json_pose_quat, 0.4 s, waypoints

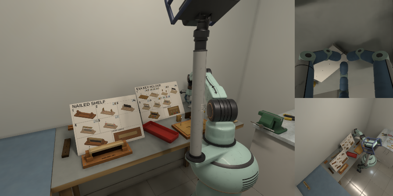R 599 -327 36, 0 0 -100, 62 -78 0, 15, tips 0 -15 133, 13 7 132, -13 8 132. Base. Camera -524 675 634, 84 -41 -35, -44 -90 0
{"arm": {"position": [0.599, -0.327, 0.036], "rotation": [0.001, -0.944, -0.329, 0.000], "gripper": 0.015, "thumb": [0.000, -0.015, 0.133], "index": [0.013, 0.007, 0.132], "middle": [-0.013, 0.008, 0.132]}, "base": [0.000, 0.000, 0.000]}

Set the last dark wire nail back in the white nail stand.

{"arm": {"position": [0.599, -0.328, 0.009], "gripper": 0.014, "index": [0.014, 0.007, 0.132], "middle": [-0.013, 0.008, 0.133]}}
